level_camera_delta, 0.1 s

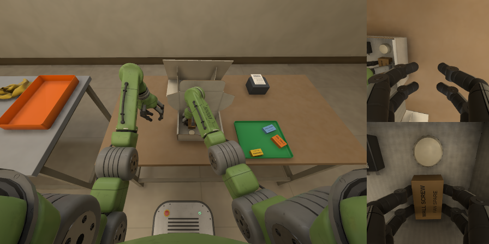R 52 709 492, 0 99 12, -100 0 0, 40, tips 18 -28 146, 18 28 147, -18 28 147, -18 -28 147. L -143 568 431, 17 98 0, -98 17 0, 30, tips 19 23 147, 18 -23 147, -18 -23 146, -18 23 146. Base. Head 0 55. Camera 738, 0 82 57, 100 0 0

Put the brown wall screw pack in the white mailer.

R500505500500500500491t500501500i500498500m500498500r500502500 L500500500500500500501t500500500i500500500m500499500r500500500 B500500500 E500500
